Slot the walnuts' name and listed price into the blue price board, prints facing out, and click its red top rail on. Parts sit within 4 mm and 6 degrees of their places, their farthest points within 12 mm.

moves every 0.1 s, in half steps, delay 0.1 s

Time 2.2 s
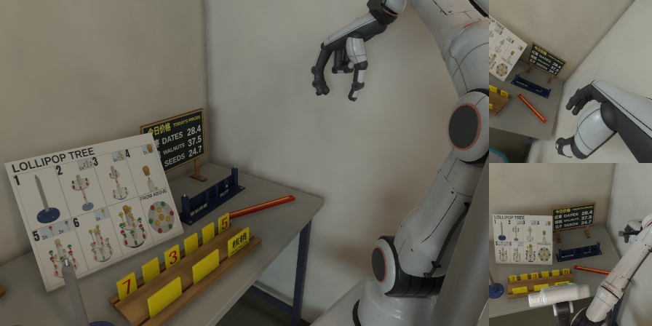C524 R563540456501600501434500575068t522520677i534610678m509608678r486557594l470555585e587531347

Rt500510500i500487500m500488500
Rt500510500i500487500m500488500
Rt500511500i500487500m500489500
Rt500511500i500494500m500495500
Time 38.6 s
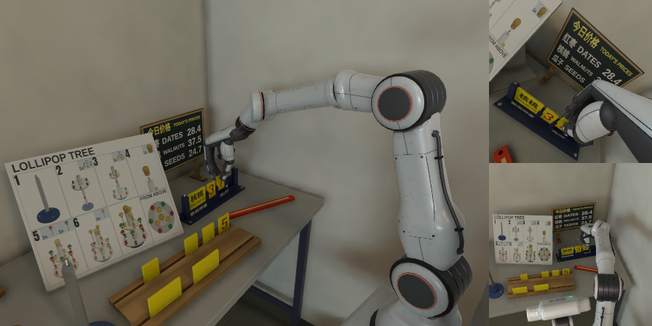C524 R481617484498600504416496554001t521555676i533578678m509577678r486561579l469559572e576532390

R502508498
R502508498
R502506500
hold
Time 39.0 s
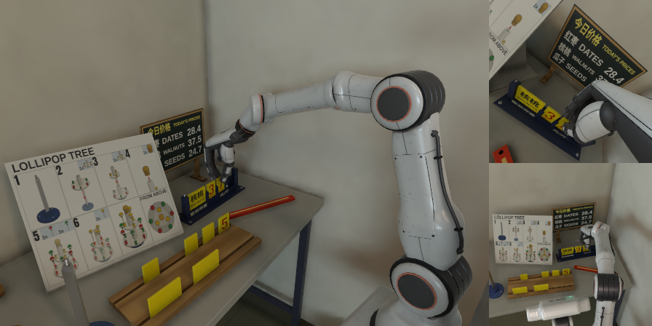C524 R481619484498600504416496554001t521555676i533578678m509577678r486561579l469559572e576532390

hold
R502500498
hold
Rt500507498i500496499m500495498
R502498498t501500500i500499500m500499500
Rt500499500i500501500m500501500
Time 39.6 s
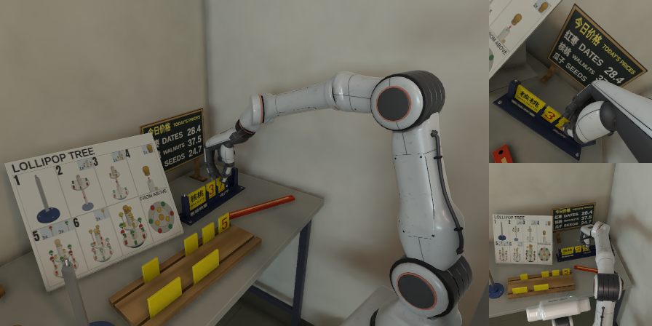C524 R481619484498600504416496554002t521555677i534578678m509577678r486561579l469559572e576532390

Rt500499500i499502500m500502500
Rt500498500i500502500m500502500
Rt500498500i500503500m500503500
Rt500493500i500507500m500509500r500498505l501498504
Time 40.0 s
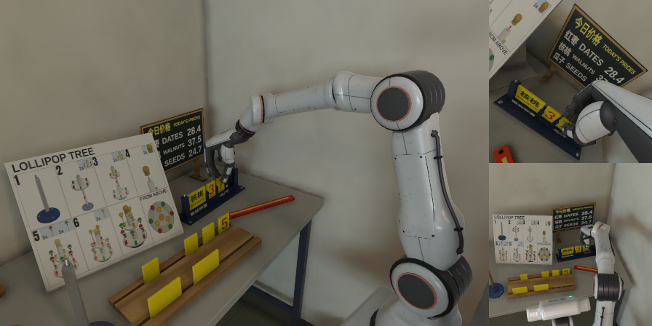C524 R481619484498600504416496554007t521552677i533581678m509580679r486561579l469559572e576532390

Rm500507500l500498504
Rr500496506l501497508
Rm500501499r500498507l500499505
Rr500499506l500500504
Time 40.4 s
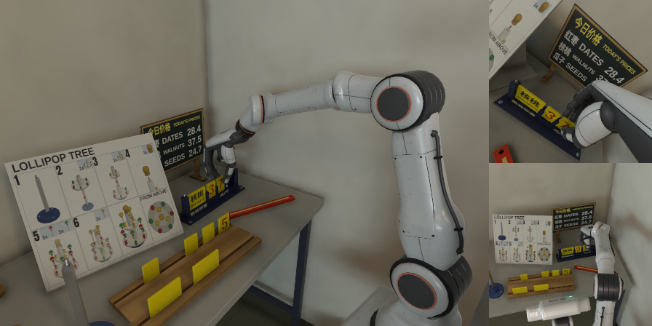C524 R481619484498600504416496554020t521546677i533587678m509587679r486557586l469556579e576532390

Rr500501505l501500502
Rr500500503l501500502
Rr500500503l501500502
R502492500l500500502
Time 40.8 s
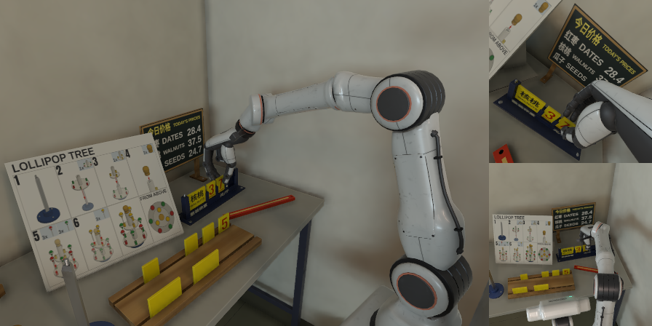C524 R481619484498600504416496554020t521546677i533587678m509587678r486557592l469556583e576532390

R502478500
R502460494l501499501
R503446480
R505446460500502500500
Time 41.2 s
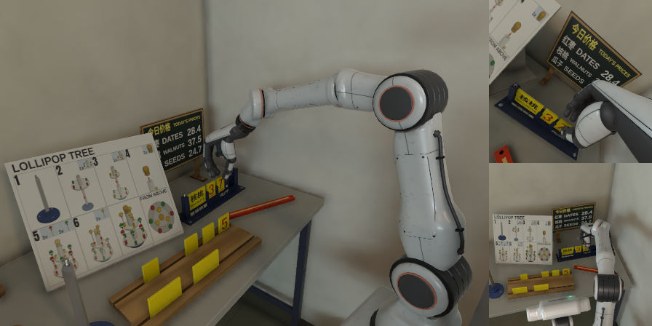C524 R481614483498600504416496554020t521546677i533587678m509587678r486557594l470556584e577532389

R509464430498504498500
R511486407498506498500
R511498395496506498500
R514500393496506498500
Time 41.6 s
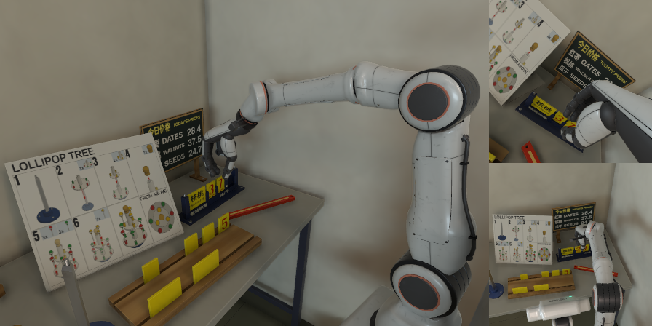C524 R483608467498600503418497557020t521546677i533587678m509587678r486557594l470555585e583529379

R514502393496506498500
R511504395496506498500
R511510399496506498500
R510516409496504498500
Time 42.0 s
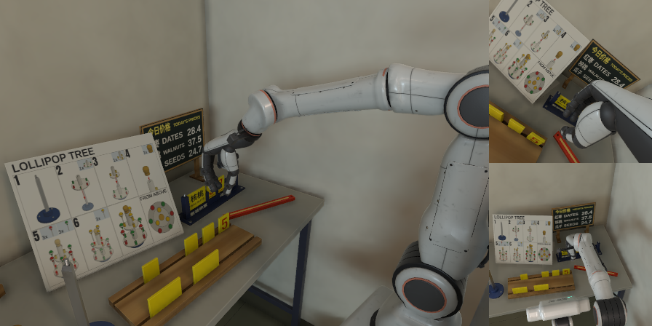C524 R485609444499600502421498562020t521546677i533587678m509587678r486557594l470555585e595527367

R509522434496502498500
R505522462496502498500
R503514484
hold
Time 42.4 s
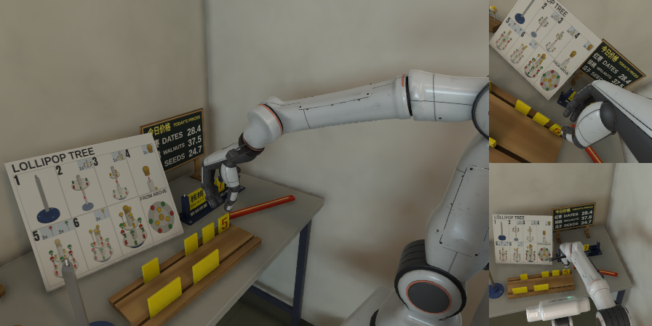C524 R486613432500600501423499564020t521546677i533587678m509587678r486557594l470555585e602527362

hold
hold
hold
hold
hold
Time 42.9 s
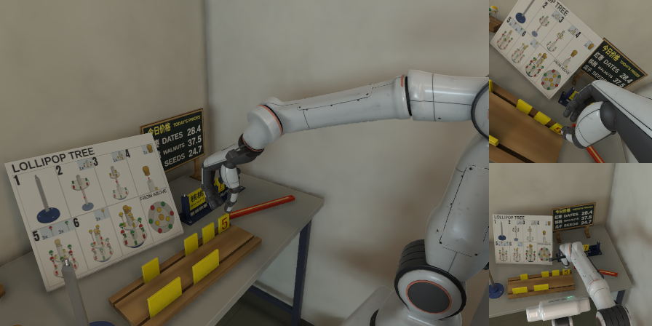C524 R486613432500600500423500563020t521546677i533587678m509587678r486557594l470555585e602527362

hold
R502514500
R502528498t500503500i500497500m500498500
R502534498t500506500i500494500m500495500
R500530498
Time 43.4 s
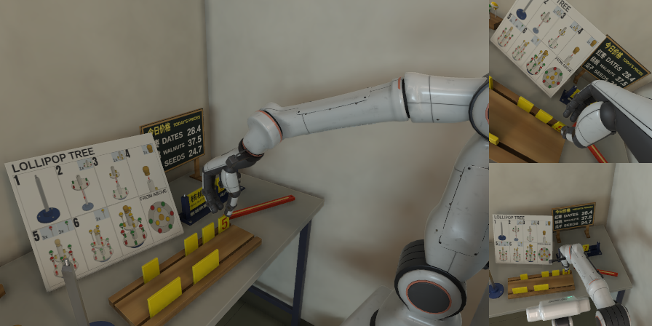C524 R486617432500600500423500563017t521547677i533585678m509586678r486557594l470555585e601527363

R502528498t500505500i500494500m500495500
R502522498t500505500i500494500m500495500
R502512500t500505500i500494500m500495500
Rt500500499i500498499m500495500
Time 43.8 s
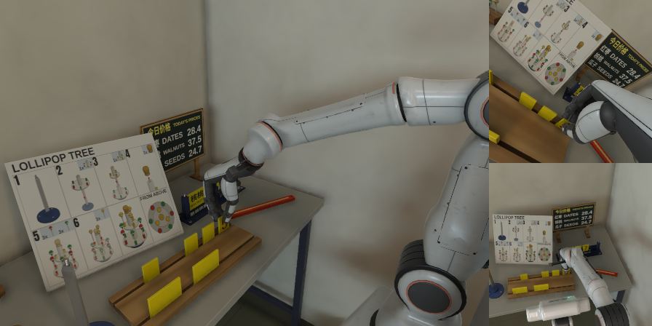C524 R486623431500600500423500563004t521554677i534578679m509579678r486557594l470555585e600527364

Rt500503499i500497499m500499500
Rt501510497i499495498m499498498r500501497l500500498
R502498500t501516495i499493497m499496497r500500496l501500496
R502486500t502517495i498492497m499494497r500500496
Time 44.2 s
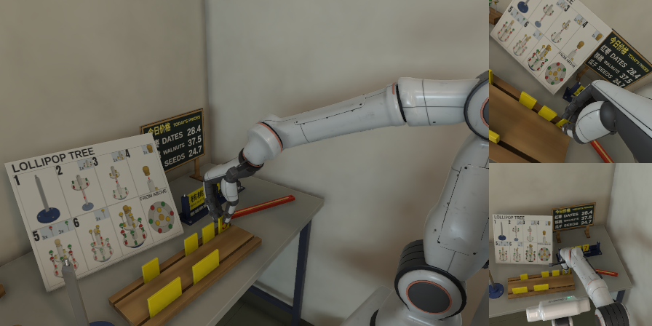C524 R486623432500600500423500563002t521554677i534577678m509578678r486557592l470555583e600527364

R500470500m500494497r500500496l501501496
R500446500t502515495r500500496l501501496
R500430502i498491497r500501496
R502428506500498500500r500501496l500501497
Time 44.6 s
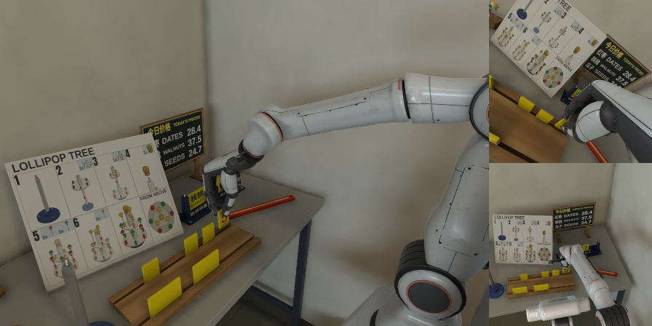C524 R486615431500600500423500563001t521555677i534577678m509578677r486557587l470556578e601527363

R503444514
R507466543r499501496l500501497
R513482573500498500500
R518494591500496502500r499501497l500501498
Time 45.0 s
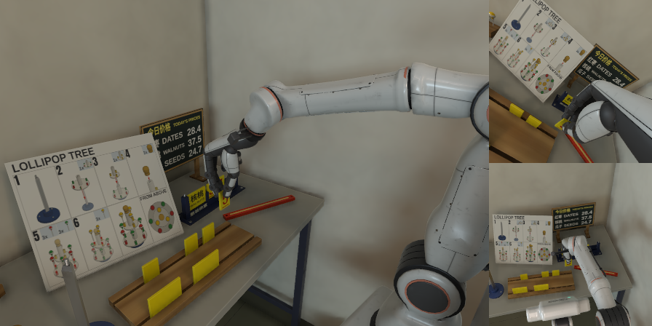C524 R487604438500600500422500563001t521555677i534577678m509578677r486558582l470558574e601527362

R519500602502496502500
R521504604502496502500r500502498l500501499
R519504602502496502500
R519504602
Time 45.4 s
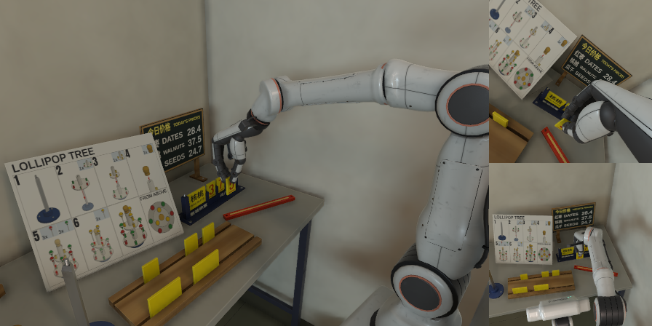C524 R491605459499600500420500559001t521555677i534577678m509578677r486560580l469559573e593527368

R517504601504498502500
R511506597504496502500
R504506590
R489510577
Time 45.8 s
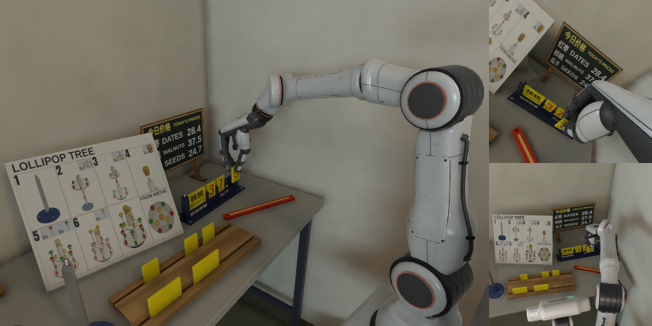C524 R494606481498600500418498557001t521555677i534577678m509578677r486560580l469559572e585529380

R474512560504500502500
R467512540
R470508524
R481502509
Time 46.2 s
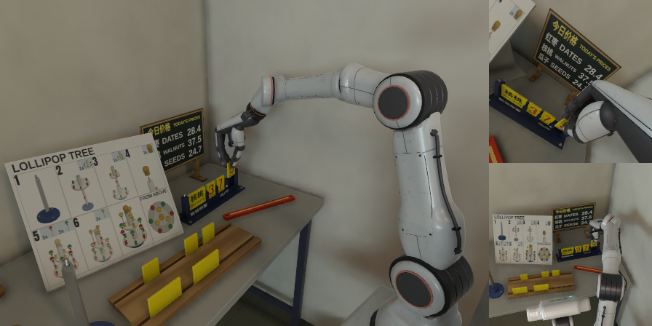C524 R489609493498600501418498557001t521555677i534577678m509578677r486560580l469559572e578532392

R494498502
hold
hold
hold
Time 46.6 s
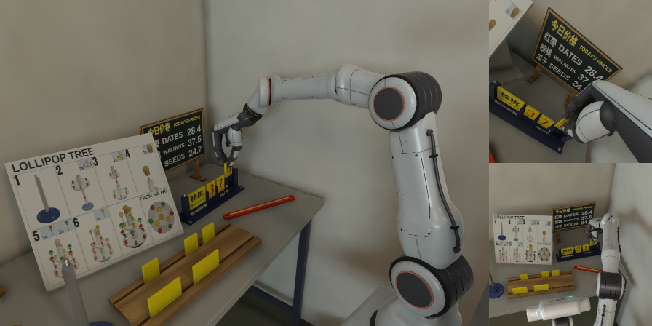C524 R487609494498600502418497557001t521555677i534577678m509578677r486560580l469559572e577533393

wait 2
R502498496
hold
R500498498500498500500
hold
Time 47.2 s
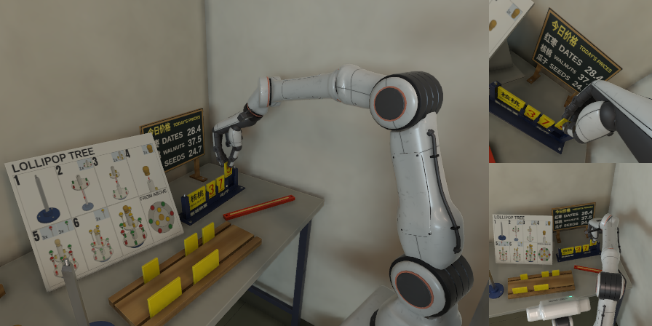C524 R487609494497600502418497557001t521555677i534577678m509578677r486560580l469559572e577533393

hold
R504498500500502500500
R506500504498504500500
R508502507498506500500
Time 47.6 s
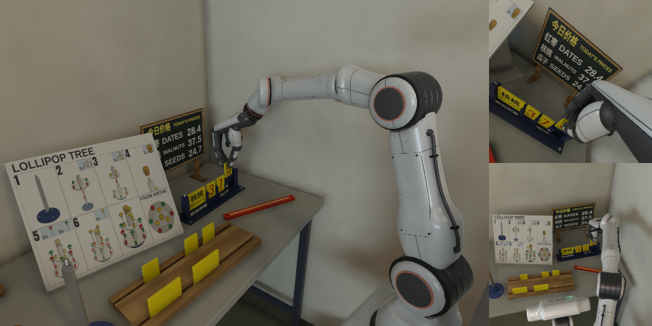C524 R487609494498600502418497557001t521555677i534577678m509578677r486560580l469559572e577533393

R508504507498508500500
R506506502
R504508500500502500500
R502508500
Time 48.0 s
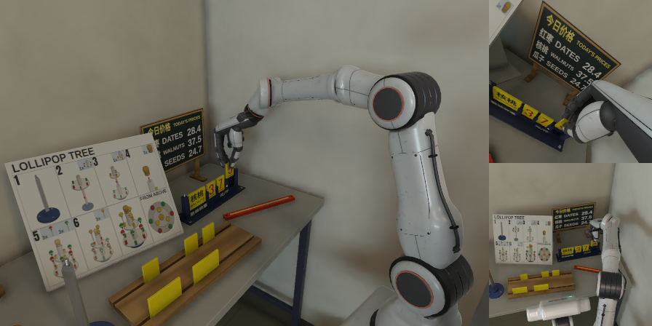C524 R488611495498600500420498560001t521555677i534577678m509578677r486560580l469559572e576533394

R502508500
R502510498
R502510498
R502508498
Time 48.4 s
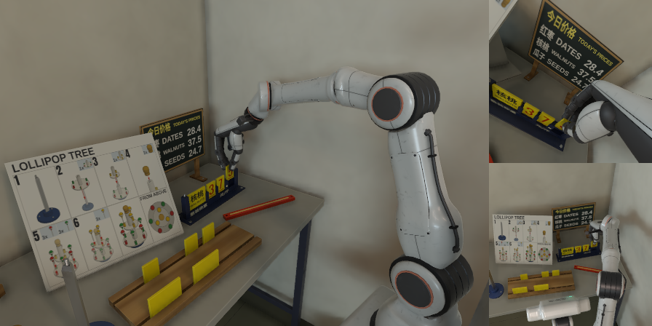C524 R488613495498600500420498561001t521555677i534577678m509578677r486560580l469559572e576534394

R502508498
R502510500
R500510500
R502508500
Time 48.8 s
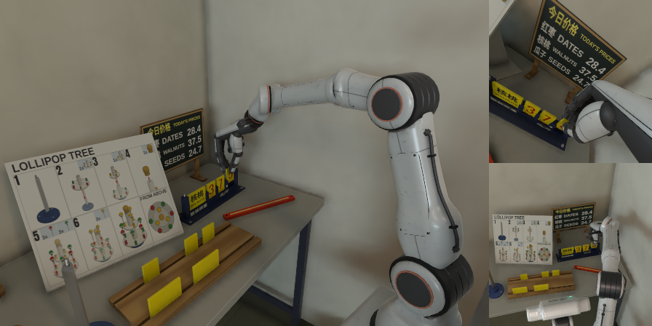C524 R488616495498600500420498561001t521555677i534577678m509578677r486560580l469559572e576534394

R502508498
R502508498
R502510498
R502510500
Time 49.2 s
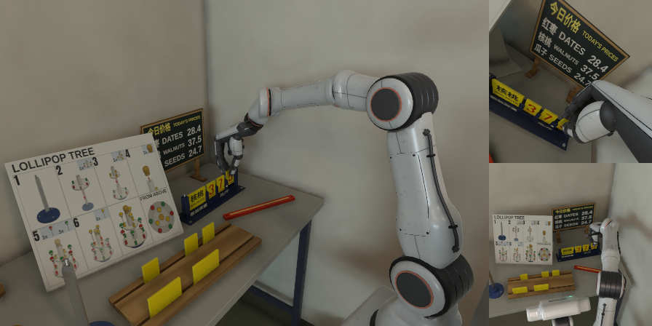C524 R488618495498600500420498561001t521555676i534577678m509578677r486560580l469559572e576534395

R502508500
R502506500
R502502498
R502498500
hold
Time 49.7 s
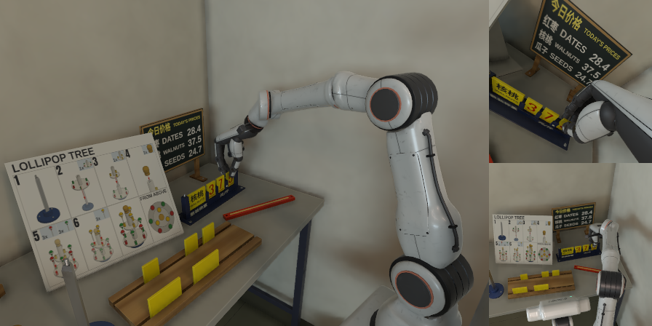C524 R488619495498600500420498560001t521555676i534577678m509578677r486560580l469559572e576534395

hold
R502498498
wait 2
Rt502514496r500501499
R502500500t501507498i499496499m500497499r500501500
Rt500500499i500501500m500501500r500499500
R502502498t500499500r500499500
Rt500499500i500502500m500502500
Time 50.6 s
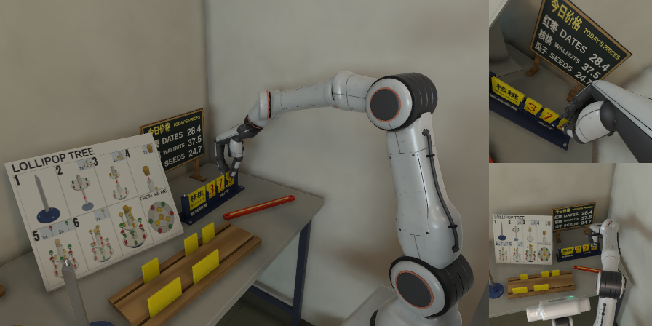C524 R488619495498600500420498561004t522554676i534578679m509579678r486560580l469559572e576534395

Rt500498500i500502500m500502500
Rt500497500i500503500m500503500
Rt500493500i500508500m500507500r500499502l500499502
R500494500t500498500i500503499m500502500r500498509l501497507
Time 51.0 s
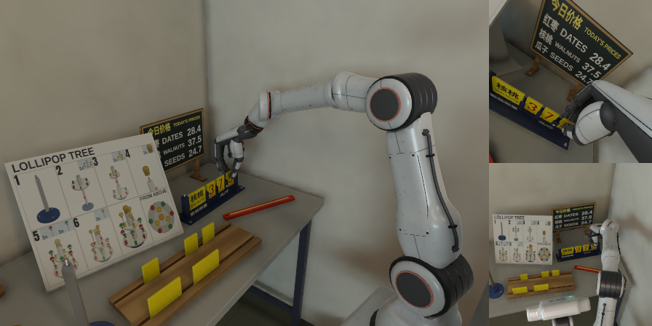C524 R488620495498600500420498561010t521551677i534581678m509582677r486559580l469559573e576534395

R500478500t500495500i500506500m500505501r500500507l501498505
R504460496t500496500m500504500r500499504
R513448489502506500500i500504500r500500503l501498504
R526450476502512500500m500501500r499501504
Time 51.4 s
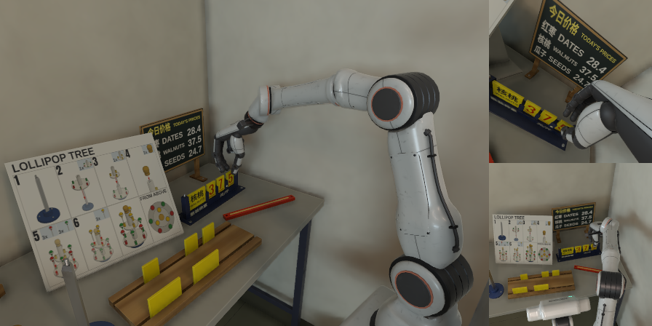C524 R489614495498600501421498561022t521545677i534588678m509589678r486558588l469556578e576534394

R545472455500520500500t500494500i500506500m500506500r500500503l501499504
R560498442500526500500t500494500r500500503
R569514435502528500500t500495500l500501502
R569518433502528498500r500499502
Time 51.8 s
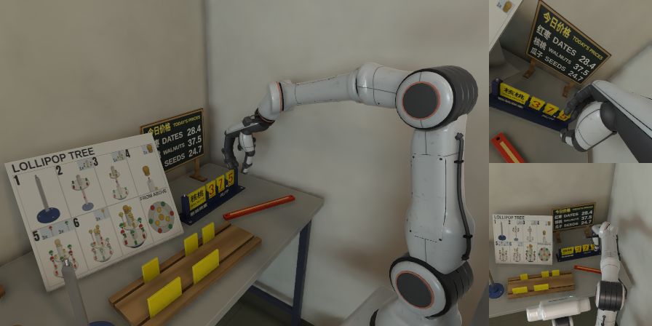C524 R499610485497600502432496573034t521539677i534594678m509594678r486558592l470555583e584529382

R565524434500528498500
R558528442500526498500
R543528459500518498500
R530526470498512498500
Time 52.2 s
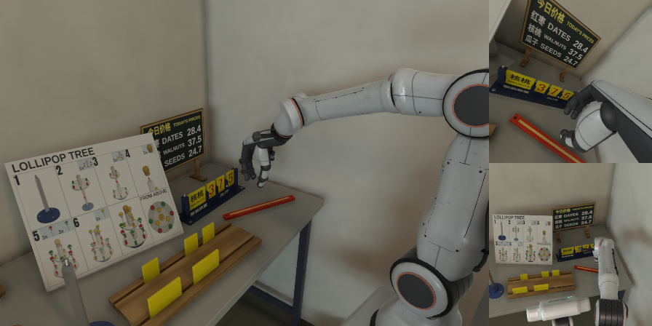C524 R512615472497600504448495585035t521538677i534594678m509595678r486557594l470555584e595527366

R515518485
hold
hold
R502498500500500498500
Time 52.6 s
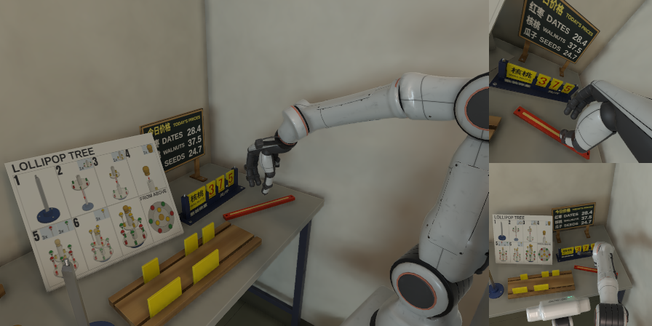C524 R514618470497600504451496587035t521538677i534594678m509595678r486557594l470555584e598527363

hold
hold
R503516492498500500500t500502500i500499500m500498500
R505532488t501504499i499497499r500500499
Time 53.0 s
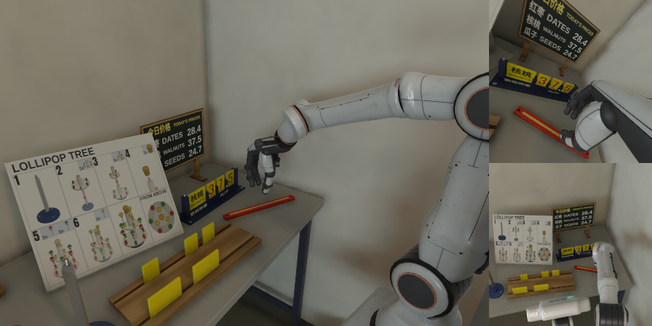C524 R514619470498600504451496587035t521538677i534594678m509595678r486557594l470555584e598527363

R505546486498502500500t500501500i500499500r499500500
R505550488
R503550492r500500501
R502538498
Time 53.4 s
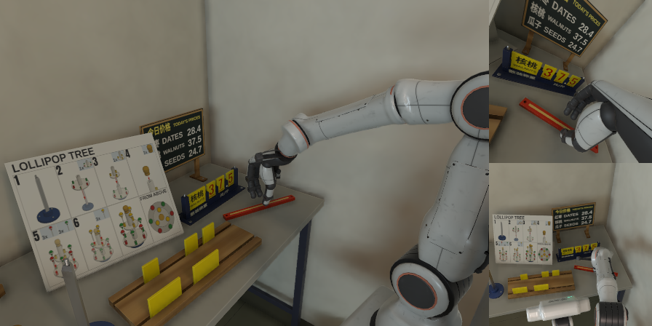C524 R515629467498600502452497587032t521540676i534593678m509593678r485557594l470556584e597527364

R502520500
R502506500500500500500
hold
hold
hold
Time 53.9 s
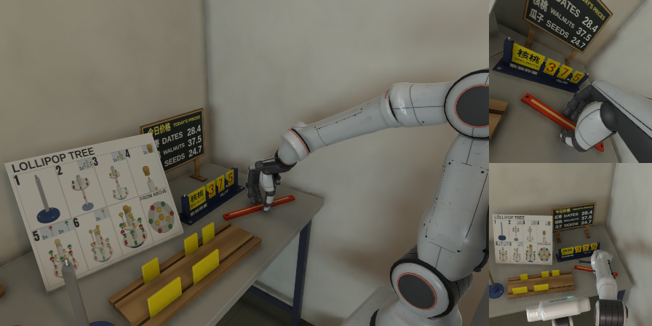C524 R515633467499600502452497587033t521539677i534593678m509593678r486557594l470556584e596527366

R500500500
R500504500
R500506500
R502508500
R502500500
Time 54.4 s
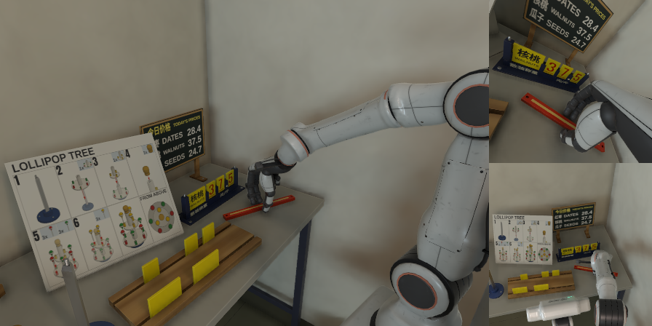C524 R515634467499600502452497587033t521539677i534593678m509593678r486557594l470556584e595527366

hold
Rt500501500
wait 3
Rt500503500i500496500m500498500
Rt500505500i500494500m500496500
Ri500494500m500496500
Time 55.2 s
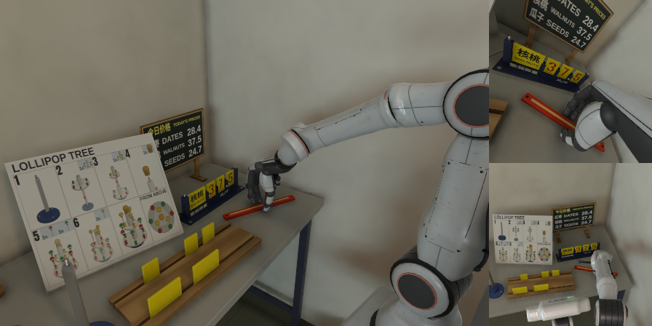C524 R515634467499600502452497587029t521541677i534591678m509592678r486557594l470556584e595527366

Rt500505500i500494500m500495500
Rt500504500i500494500m500496500
Rt500501500i499498499m500495500
Rt500500499m500495500
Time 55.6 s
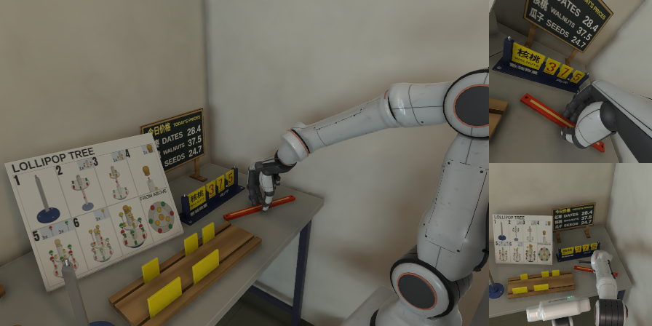C524 R515634467499600502452497587019t521545677i534585679m509586678r486557594l470556584e595527366

Rt500504499i499496499m500499500
Rt501512497i499492499m499498498r500501497l500500498
Rt502520495i499490498m499495497r500500496l501500496
Rt502521494i498489497m499493497r500500496l501501496
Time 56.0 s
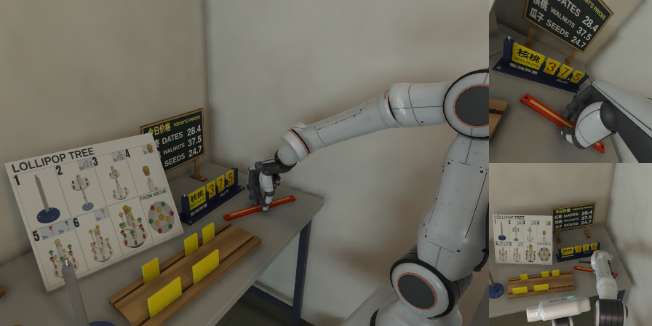C524 R515634467499600502452497587017t521545677i534583679m509584677r486558592l470556583e595527366

Ri498489496m500493497r500500496l501501496
Rr500500496l501501496
Rr500501496
Rr500501496l500501497
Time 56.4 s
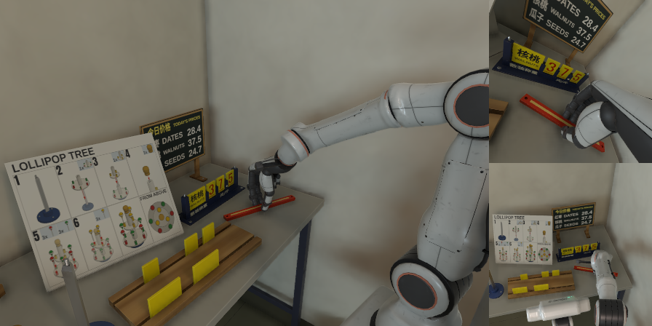C524 R515634467498600502452497587016t521546677i534583678m509584677r486557587l470557578e595527366

hold
Rr499501496l500501497
hold
Rr500501497l500501498
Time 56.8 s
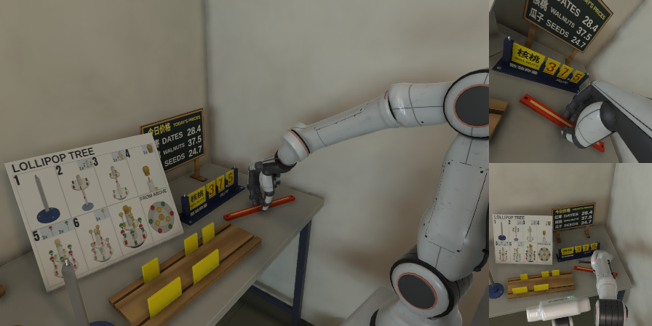C524 R515634467499600502452497587016t521546677i534583678m509584677r486558582l470558574e595527366

R500498500
R500486500r500502498l500501499
R500466500
R500434500
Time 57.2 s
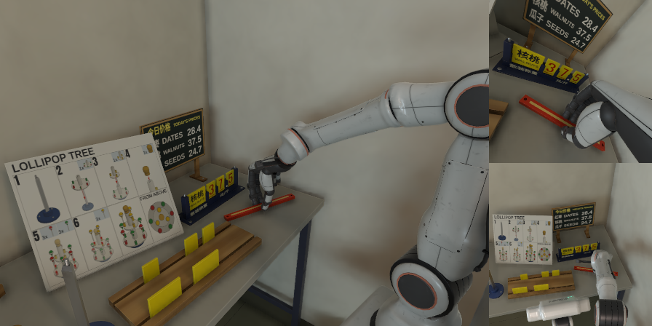C524 R515632467499600502452497587016t521546677i534583678m509584677r486560580l469559573e596527366

R496410502500498500500
R480400505500490500500
R459406509500484500500
R433436515500476500500
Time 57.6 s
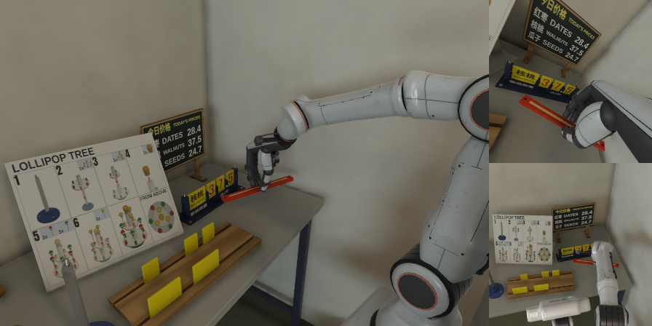C524 R512613468498600503448497585016t521546677i534583678m509584677r486560579l469560572e599527362

R415470518500468500500
R406492521500464500500
R402498523500464502500
R402504521500466502500
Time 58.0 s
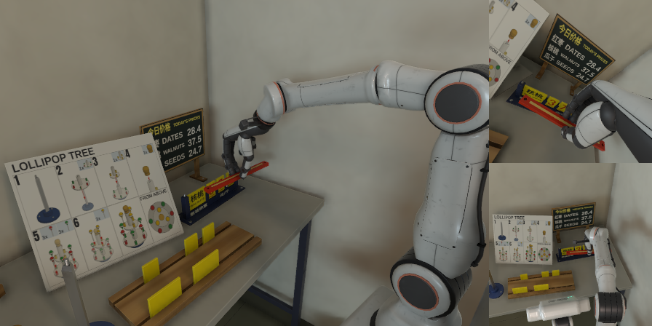C524 R494607472499600502429498571016t521546677i534583678m509584677r486560579l469560572e591527371

R412508520500470504500
R429510517500480504500
R453512511
R478508504
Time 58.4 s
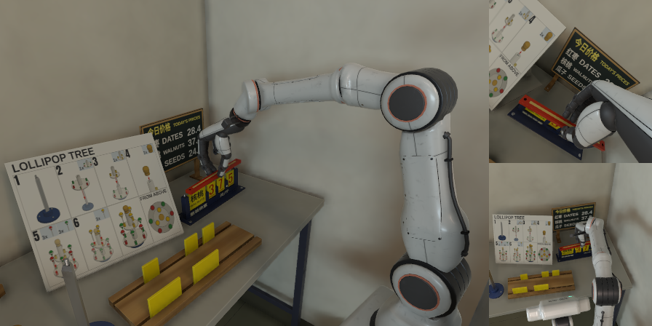C524 R477609476499600501417498556016t521546677i534583678m509584677r486560579l469560572e578530384

R494502502502500504500t503519494i498488496r499501500
hold
hold
hold
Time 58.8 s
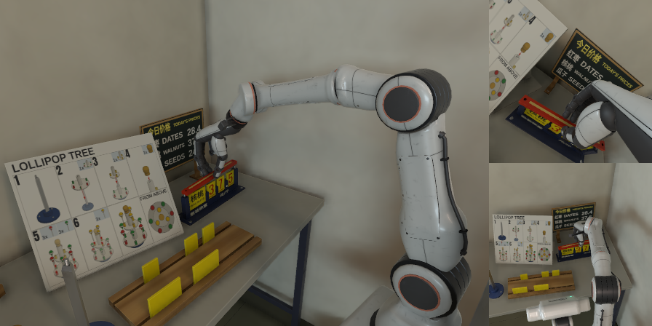C524 R475610476498600502417497556016t521546677i534583678m509584677r485561580l469560572e577531386

hold
R502500500500502502500
R502504500500508502500
R500506500500510500500
R500508500500506500500
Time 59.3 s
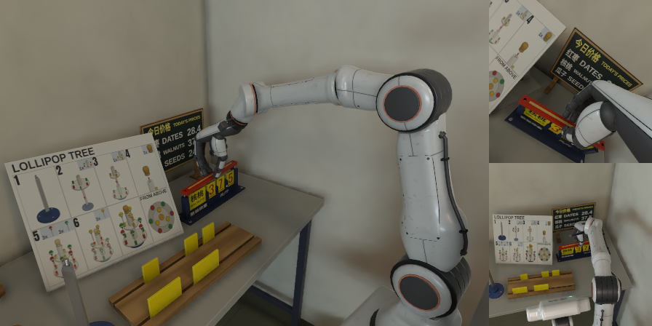C524 R475610476497600502419496558016t521546677i534583678m509584677r485561580l469560572e577531386

R502508500
R502508498500502500500
R502508498
R502508498
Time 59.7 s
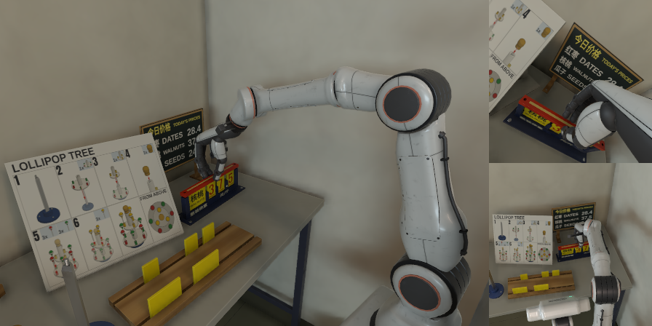C524 R475612476497600502421496561016t521546677i534583678m509584677r485561580l469560572e576531386

R502506500
hold
R502498500
hold
Rt504519495i498487496m499494498
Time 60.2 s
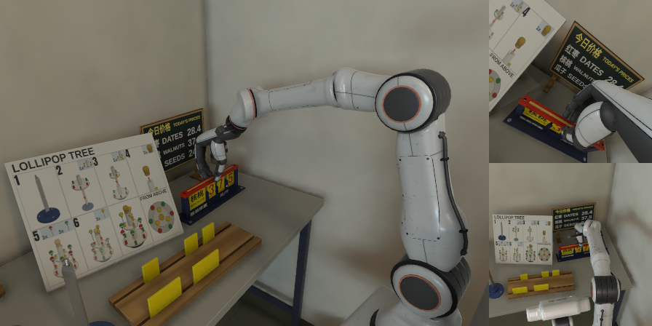C524 R475613476497600502421497561016t521546676i534583678m509584677r485561580l469560572e576531386

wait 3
R502504498
R502508498t505526492i496484494m500490496
R502512498t505527490i496483493
R502516498t505528490
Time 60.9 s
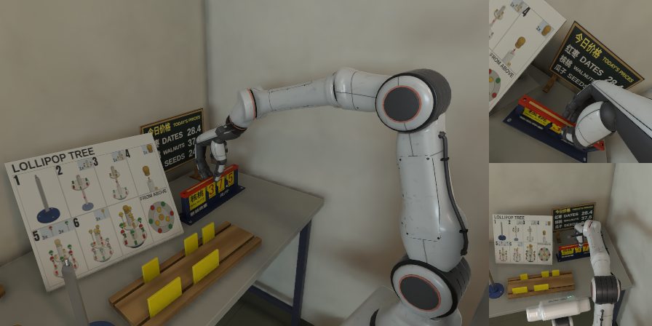C524 R475613476497600502421496561016t521546677i534583679m509584678r485561580l469560572e576531386

R502520498
R502524498
hold
Rt503528490i498486495m499489495
hold
